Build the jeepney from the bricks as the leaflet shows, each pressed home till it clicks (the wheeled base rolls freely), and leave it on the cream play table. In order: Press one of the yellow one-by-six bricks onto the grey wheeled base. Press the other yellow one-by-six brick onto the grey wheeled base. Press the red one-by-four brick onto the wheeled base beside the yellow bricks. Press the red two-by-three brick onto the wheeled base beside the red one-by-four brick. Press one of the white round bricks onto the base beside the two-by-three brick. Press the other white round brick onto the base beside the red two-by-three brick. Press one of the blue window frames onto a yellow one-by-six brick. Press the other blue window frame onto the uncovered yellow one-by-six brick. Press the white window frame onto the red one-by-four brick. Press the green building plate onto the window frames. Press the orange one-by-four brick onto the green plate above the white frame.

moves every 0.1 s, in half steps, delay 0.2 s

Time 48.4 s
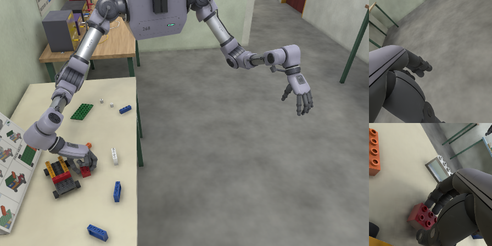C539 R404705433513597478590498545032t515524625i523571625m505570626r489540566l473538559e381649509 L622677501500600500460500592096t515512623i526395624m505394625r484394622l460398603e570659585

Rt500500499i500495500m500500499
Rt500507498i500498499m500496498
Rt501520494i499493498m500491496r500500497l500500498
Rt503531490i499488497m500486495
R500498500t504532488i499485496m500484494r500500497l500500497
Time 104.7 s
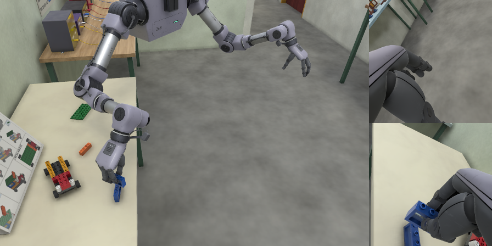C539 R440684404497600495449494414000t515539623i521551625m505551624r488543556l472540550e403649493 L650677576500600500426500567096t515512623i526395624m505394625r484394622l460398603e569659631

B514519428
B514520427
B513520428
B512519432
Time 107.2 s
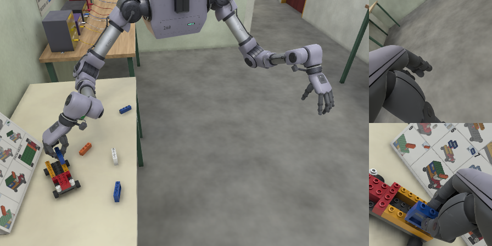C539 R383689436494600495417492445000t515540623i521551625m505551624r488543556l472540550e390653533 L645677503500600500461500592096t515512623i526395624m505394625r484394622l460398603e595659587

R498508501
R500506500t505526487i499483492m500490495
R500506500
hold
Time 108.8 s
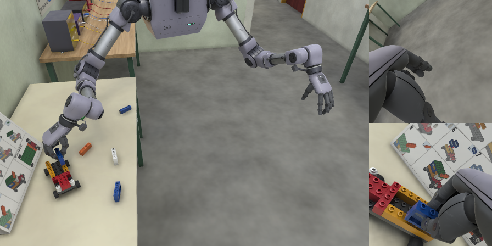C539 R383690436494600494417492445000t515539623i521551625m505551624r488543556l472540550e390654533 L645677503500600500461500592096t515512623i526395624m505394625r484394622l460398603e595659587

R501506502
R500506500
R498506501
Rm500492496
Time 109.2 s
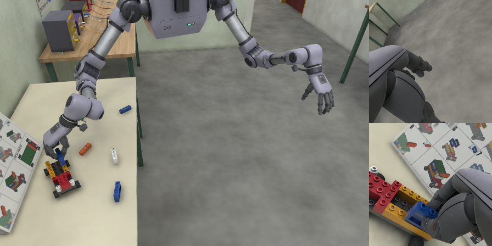C539 R383691436494600494417492445000t515539623i521550625m505551624r488543556l472540550e391654534 L645676503500600500461500592096t515512623i526395624m505394625r484394622l460398603e595659587

hold
hold
hold
R501510502
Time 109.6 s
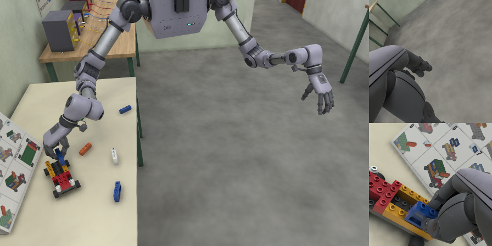C539 R383691436494600494417492445000t515539623i521550625m505551624r488543556l472540550e390654534 L645677503500600500461500592096t515512623i526395624m505394625r484394622l460398603e595659587

R502518503
R504520505502500499500
R505522506503500498500t505526488i499482491
R503524508
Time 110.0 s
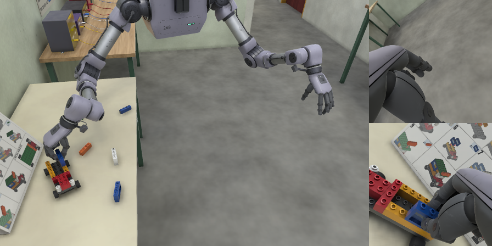C539 R383692436494600494417492445000t515540623i521550625m505551624r488543556l472540550e391655534 L645676502500600500461500592096t515512623i526395624m505394625r484394622l460398603e595659587

Rt504527487i499486493m500488493
R500514507
R499506506500500500500t503521491i499489495m500491495
R500504503t501507498i500496499m500497499
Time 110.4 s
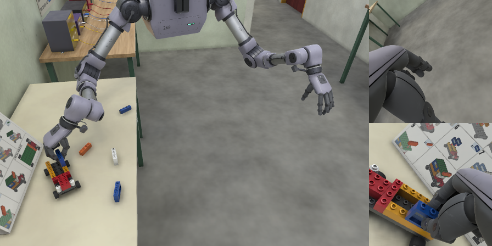C539 R383692436495600495417493445000t515540623i521550624m505551624r488543556l472540550e391654534 L645677502500600500461500592096t515512623i526395624m505394625r484394622l460398603e594659587

Rt500499500i500499500m500500501
Ri500500499m500501500
Rt500500499i500500499
Rt501500500i500501500m500501500
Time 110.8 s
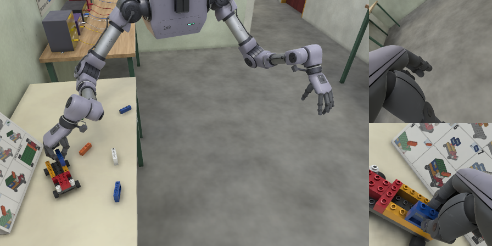C539 R383692436494600494417492445000t515537623i521552625m505552625r488543556l472540550e391654534 L645677502500600500461500592096t515512623i526395624m505394625r484394622l460398603e595659587

Rt500498500i500503500m500503500
Rt500492500i501510500m500510500r500499503l500499503
Rt500489501i501512501m500514501r500498506l500499504
Rt500492501i501509501m500514501r500497506l500499504
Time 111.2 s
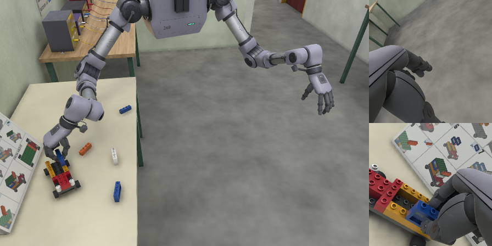C539 R383693436495600494417492445005t515535623i521555624m505555624r488542556l472540551e391654534 L645676503500600500461500592096t515512623i526395624m505394625r484394622l460398603e595659587

Rt500497501m500505501r500499506l500499505
Rt500501500m500499500r500500504l500499504
Rt500502500r500500503l500499504
Rm500498500
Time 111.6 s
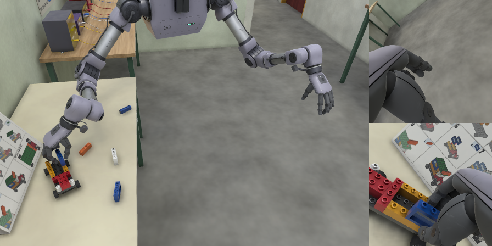C539 R383693436495600494417492445023t515528624i522564625m505567625r489540564l473538557e391654534 L645676503500600500461500592096t515512623i526395624m505394625r484394622l460398603e595659587

R500498500r500500501
hold
R499498498
hold
R500496500
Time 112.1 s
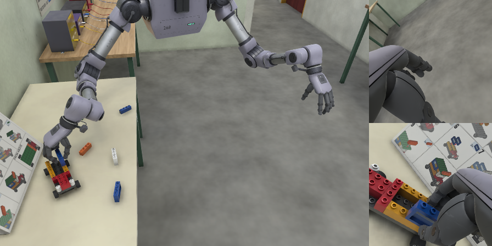C539 R383692436494600494417492445020t515529624i522564625m505565625r489540566l473538559e391654534 L645677503500600500461500592096t515512623i526395624m505394625r484394622l460398603e595659587

R500490500
R500480500
R500462500
R500448500
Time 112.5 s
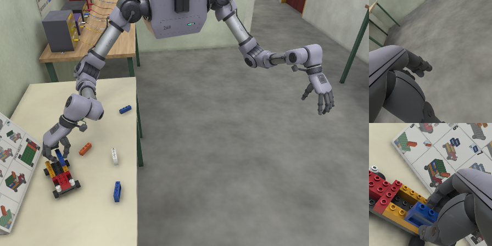C539 R383690436495600494417492445020t515529624i522564625m505565625r489540566l473538559e390653534 L645677503500600500461500592096t515512623i526395624m505394625r484394622l460398603e595659587

R499448498
R500458500
R500478500
R500492500
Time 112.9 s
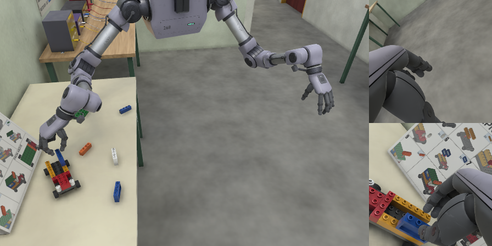C539 R383680436494600494417492445020t515529624i522564625m505565625r489540566l473538559e385648532 L645677503500600500461500592096t515512623i526395624m505394625r484394622l460398603e595659587

hold
hold
R514500495498504501500t500496500i500504500m500504500
R529500485497508500500t500494500i501506500m500506500
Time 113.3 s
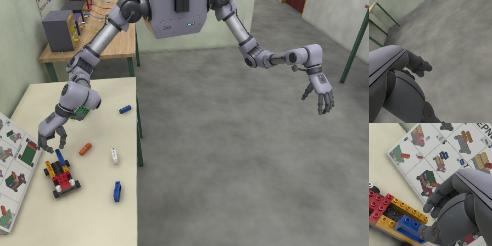C539 R383679436495600494417492445020t515529624i522564625m505565625r489540566l473538559e385647532 L645677503500600500461500592096t515512623i526395624m505394625r484394622l460398603e595659587

R553502474493512498500m500505500
R573500464490518497500
R588500457490522497500
R594500455490522497500
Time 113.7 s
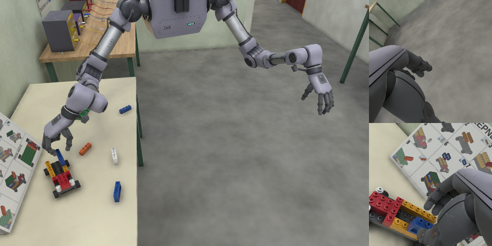C539 R393679431495599490412491454032t515524624i523570625m505570625r489540566l473538559e402657525 L645677503500600500461500592096t515512623i526395624m505394625r484394622l460398603e594659587

R596502454489524496500
R594502455489524496500
R594506455489522499500
R590514456489522499500
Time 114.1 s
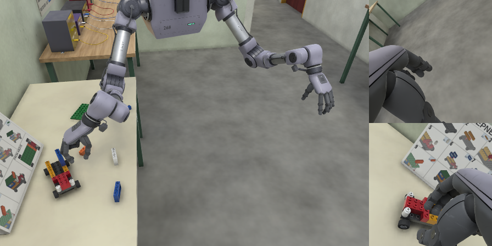C539 R413679421496599484405491470032t515523624i523570625m505570625r489540566l473538559e430660513 L645677503500600500461500592096t515512623i526395624m505394625r484394622l460398603e594659587

R584530458490520497500
R579544462490518497500
R572552465490518497500
R559552472492516496500
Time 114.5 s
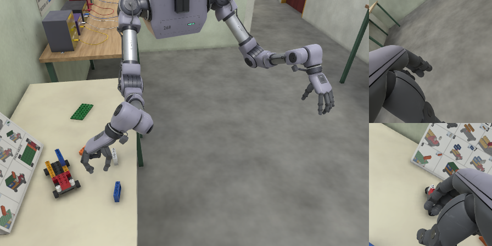C539 R432685411494597477401491486032t515523624i523570625m505570625r489540566l473538559e450654506 L645677503500600500461500592096t515512623i526395624m505394625r484394622l460398603e594659587

R539540482495510496500
R521528491
R508514497
R502506499500500500500
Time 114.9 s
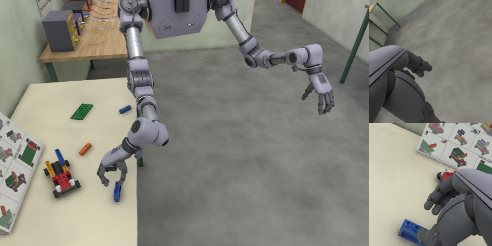C539 R441693407494596474400492494032t515523624i523570625m505570625r489540566l473538559e458647502 L645676503500600500461500592096t515512623i526395624m505394625r484394622l460398603e594659587

hold
hold
R498512501
R498526501
R501538502
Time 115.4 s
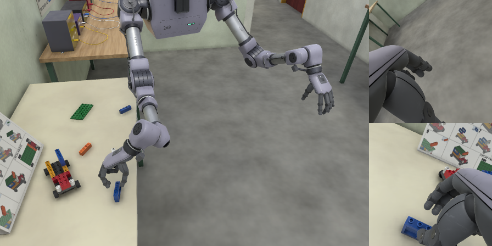C539 R441694406494596474400492494032t515523624i523570625m505570625r489540566l473538559e458647501 L645677503500600500461500592096t515512623i526395624m505394625r484394622l460398603e595659587

R503542500t500502500i500498500m500498500
R500536500t500505500i500495500m500495500
R500522500
R500512500t500504500i500495500m500495500
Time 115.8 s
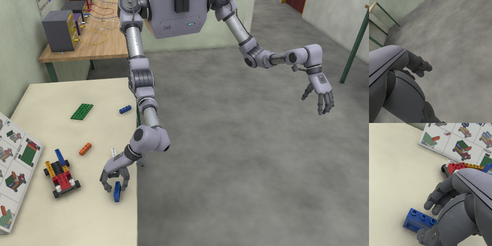C539 R442702407494596474400492494030t515524624i522569625m505569625r489540566l473538559e459646501 L645677503500600500461500592096t515512623i526395624m505394625r484394622l460398603e595659587

Rt500503500i500495500m500495500
Rt500503500i500495500m500495500
Rt500503500i500495500m500495500
Rt500504500i500495500m500495500
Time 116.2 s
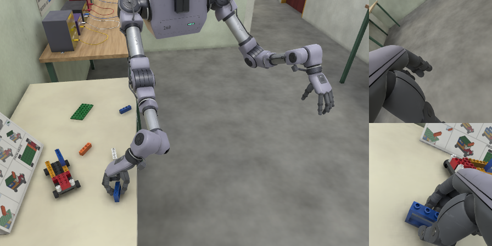C539 R442704407494596474400492494018t515529624i522563625m505563625r489540566l473538559e459645500 L645677503500600500461500592096t515512623i526395624m505394625r484394622l460398603e595659587

Rt500504500i499495500m500495500
Rt500504500i499494500m500495500
Rt500504500i499494500m500495500
Rt500504500i500495500m500495500
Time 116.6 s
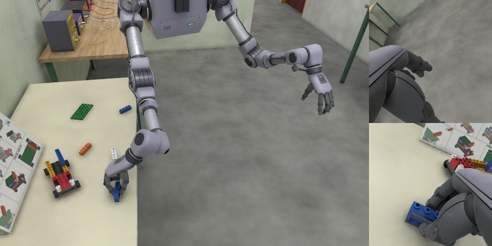C539 R442704407494596474400492494008t515534624i521557626m505557625r489540566l473538559e459645500 L645677503500600500461500592096t515512623i526395624m505394625r484394622l460398603e595659587

Rt500504500m500496500
Rt501505498i500496498m500497498
R500496500t502517493i499490495m500493495r500500498l500500498
R498486501t503527487i499485493m500488492r500500497
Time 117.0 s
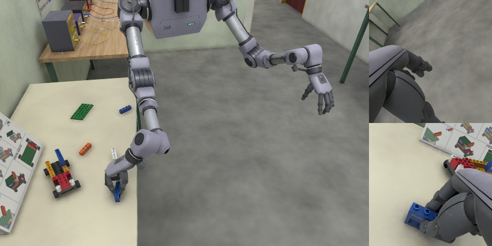C539 R442704407494596474400492494002t515536625i521553626m505552626r489540566l473538559e459645500 L645677503500600500461500592096t515512623i526395624m505394625r484394622l460398603e595659587

R491468502t503529487i499486494m500486492l500500497
R481450505500496500500r500500497
R467434510500492500500r500500497l500500498
R451426518500490500500l500500498
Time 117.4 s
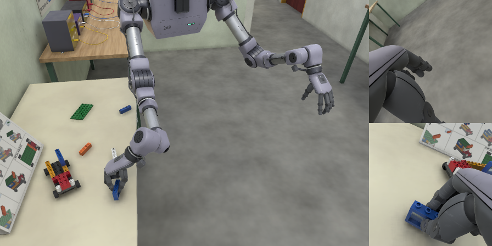C539 R440700407494596474400492494000t515538624i521551625m505552625r489540563l473538557e457648502 L645676503500600500461500592096t515512623i526395624m505394625r484394622l460398603e595659587

R440426521500486500500r500500497l500500498
R435430520500484500500
R427442523500484500500r500501497l500501498
R417460526500482500500
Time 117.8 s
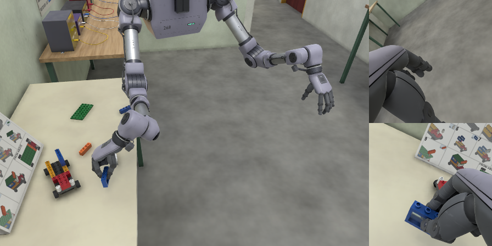C539 R430684411497596473401492485000t515538624i521551625m505552625r489540559l473538554e445656508 L645677503500600500461500592096t515512623i526395624m505394625r484394622l460398603e595659587

R408480531500480500500
R403494531500478500500r500501499l500501498
R400498531500476500500
R400498531500476500500
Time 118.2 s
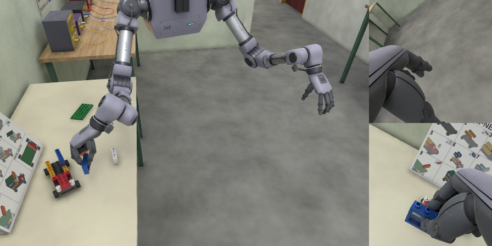C539 R412677417501596473405492471000t515538624i521551625m505552625r488541557l473539553e422660516 L645676503500600500461500592096t515512623i526395624m505394625r484394622l460398603e595659587

R397498533500478500500r500501499l500501499
R397500533500478500500
R405502530500478500500
R415504527500480500500
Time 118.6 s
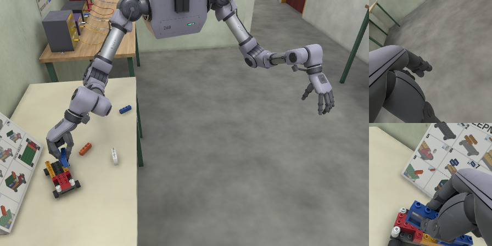C539 R390677424505596473411492455000t515538624i521551625m505552625r488542556l472540551e389650529 L645677503500600500461500592096t515512623i526395624m505394625r484394622l460398603e595659587

R436506521502484499500
R461508512500490497500
R484508505
R494506502
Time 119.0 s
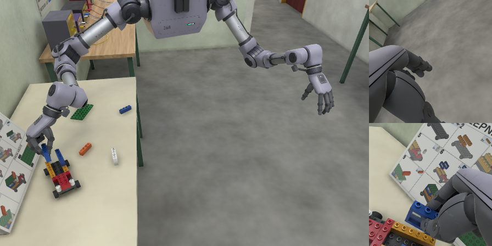C539 R374678430508596475418492443000t515538624i521551625m505552625r488543556l472540550e368625536 L644677503500600500461500592096t515512623i526395624m505394625r484394622l460398603e595659587

hold
hold
hold
R499506498499492506500
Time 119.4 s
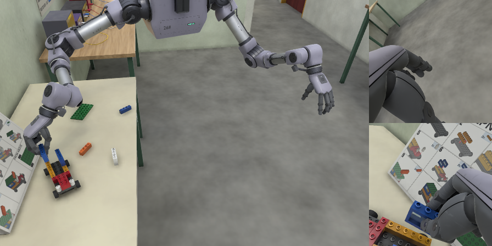C539 R373679430509596474418493443000t515538624i521551625m505552625r488543556l472540550e367623536 L645677503500600500461500592096t515512623i526395624m505394625r484394622l460398603e595659587

R499516498499486508500
R499530498498490507500
R499542498
R502544499
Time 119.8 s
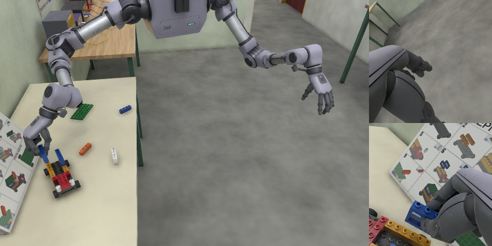C539 R372681430507596474422489438000t515538624i521551625m505552625r488543556l472540550e369628538 L645677503500600500461500592096t515512623i526395624m505394625r484394622l460398603e595659587

R502536499
R500520500
R500512500
R498508501
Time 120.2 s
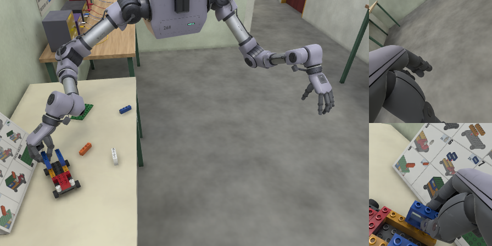C539 R373689429507596474423488437000t515538624i521551625m505552625r488543556l472540550e374639539 L645676503500600500461500592096t515512623i526395624m505394625r484394622l460398603e595659587

R500506500
R500506500
R500506500
R498504501
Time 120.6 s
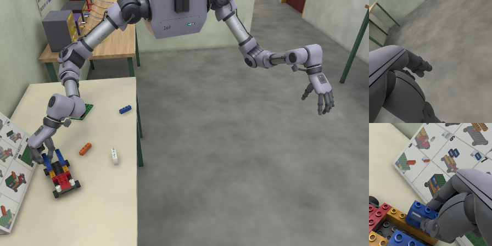C539 R373691429507596474423488437000t515538624i521551625m505552625r488543556l472540550e375640539 L645677503500600500461500592096t515512623i526395624m505394625r484394622l460398603e595659587

hold
hold
hold
hold
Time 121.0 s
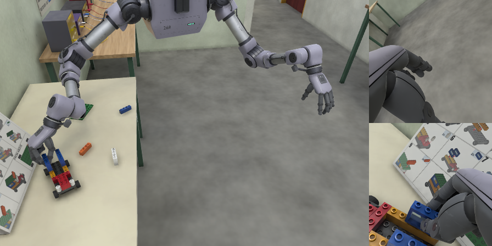C539 R373691429507596474423488437000t515538624i521551625m505552625r488543556l472540550e375640539 L645677503500600500461500592096t515512623i526395624m505394625r484394622l460398603e595659587

R500512503
R501518504503500500500
R502522506
R502526509503500498500
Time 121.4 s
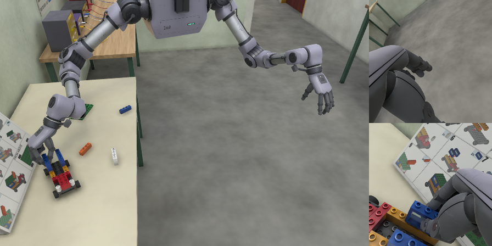C539 R373692429506596474423488437000t515538624i521551625m505552625r488543556l472540550e376641539 L645677503500600500461500592096t515512623i526395624m505394625r484394622l460398603e595659587

R500528510i499485493
R499526511
R499518508502502499500
R499508506500502500500t502521491i499489495m500490494
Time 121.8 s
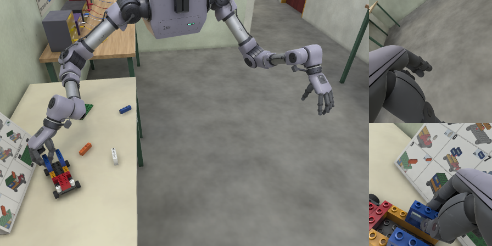C539 R373692429507596474424489437000t515538624i521550625m505552625r488543556l472540550e375641539 L644677502500600500461500592096t515512623i526395624m505394625r484394622l460398603e594659587

R500506503t501508498i500496499m500496499
Rt500499500i500501500m500501500
hold
Rt500499500
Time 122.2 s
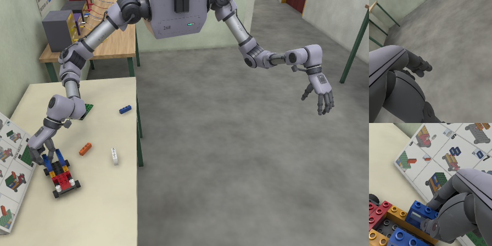C539 R373692429507596474423489437000t515537624i521552625m505552625r488543556l472540550e375641539 L645677503500600500461500592096t515512623i526395624m505394625r484394622l460398603e595659587

Rt500499500i500500499m500502500
Rt499496500i500503500m500504500
Rt499491500i501510500m500509500r500499503l500499503
Rt499487501i501512500m500510500r500498506l500499504
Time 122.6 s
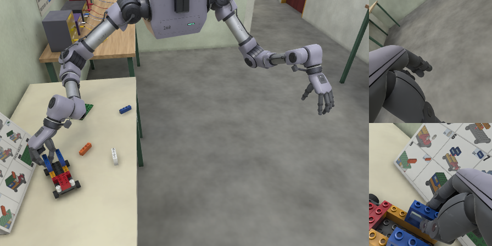C539 R373692429507596474423489437001t516537623i521552625m505554625r488543556l472540550e375641539 L645676503500600500461500592096t515512623i526395624m505394625r484394622l460398603e595659587

Rt499487501i501509500r500497507l500499504
Rt500497501r500499506l500499505
Rr500500504l500499504
Rt500502500r500500503l500499504
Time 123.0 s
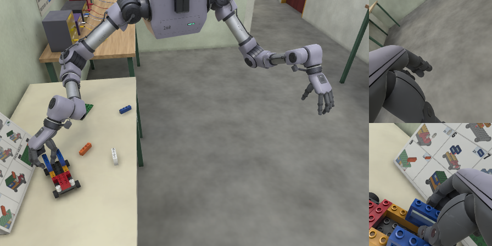C539 R373693430507596475423489437024t515525624i522564625m505564625r489540562l473539555e376641539 L645677503500600500461500592096t515512623i526395624m505394625r484394622l460398603e595659587

Rt500502500
R500498500
hold
hold
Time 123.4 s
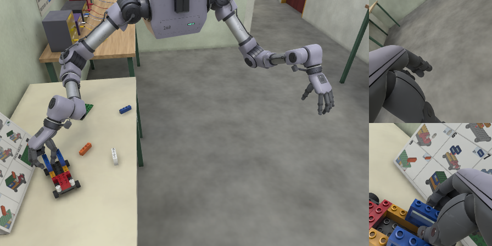C539 R373692430507596475423489437022t515528624i522565625m505564625r489540566l473538559e376641539 L645676503500600500461500592096t515512623i526395624m505394625r484394622l460398603e595659587

Rt500501500
R500496500
R500488500
R499478498
R499462498
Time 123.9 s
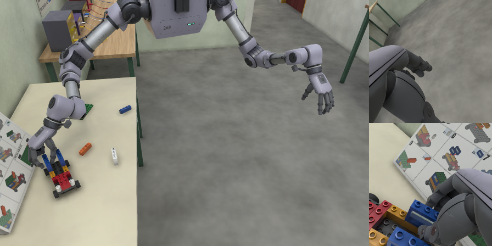C539 R373691430507596474423489437020t515529624i522565625m505564625r489540566l473538559e375640539 L645676503500600500461500592096t515512623i526395624m505394625r484394622l460398603e595659587

R500450500
R500448500
R500458500
R500478500
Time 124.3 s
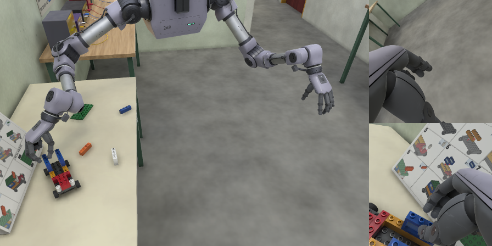C539 R372682429507596474423489437021t515529624i522565625m505564625r489540566l473538559e368628538 L645677503500600500461500592096t515512623i526395624m505394625r484394622l460398603e595659587

R500494500
hold
hold
R516498505501502502500t500498500i500502500m500503500
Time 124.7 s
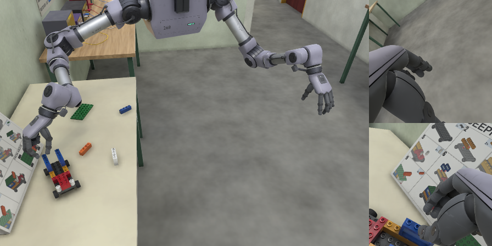C539 R373679430507596474423489437021t515529624i522565625m505564625r489540566l473538559e366622537 L645676503500600500461500592096t515512623i526395624m505394625r484394622l460398603e595659587

R534498512504506502500t500495500i501506500m500506500
R563502523507512502500t500495500
R587502531508518504500
R605500535511520504500
